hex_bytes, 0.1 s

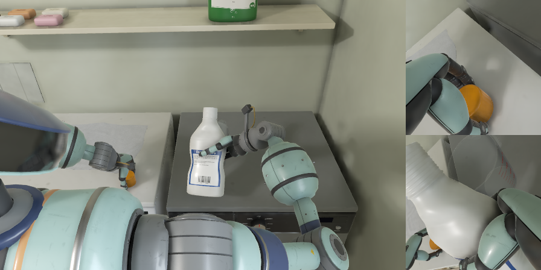R -11 611 745, -94 31 -12, 12 65 75, 55, tips 12 14 124, 21 84 125, 4 84 125, -12 84 122. L -277 760 790, 0 100 0, -10 0 -99, 46, tips 14 -15 124, 21 -77 125, 4 -76 125, -12 -71 121. Camera 775, -2 59 81, 100 3 0

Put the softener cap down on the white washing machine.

80980980281681484695280E8037F87F67FF80C8008008008008008008018017CD8008008004608008347FF8007BD7FF8007BE7FF8007E2800
